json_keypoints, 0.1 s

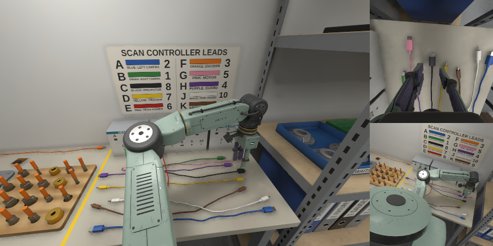R 665 -291 56, 0 -3 -100, -100 -6 0, 37. Base. Camera 246 -10 491, 86 -10 -49, -11 -99 0
{"arm": {"points": [665.2, -286.7, 176.3, 693.8, -289.1, 56.4, 636.9, -292.3, 56.4]}, "base": [0.0, 0.0, 0.000]}

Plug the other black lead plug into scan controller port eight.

{"arm": {"points": [664.2, -286.6, 168.3, 690.3, -289.1, 48.4, 638.4, -292.1, 48.4]}, "base": [-0.1, 0.0, 0.000]}
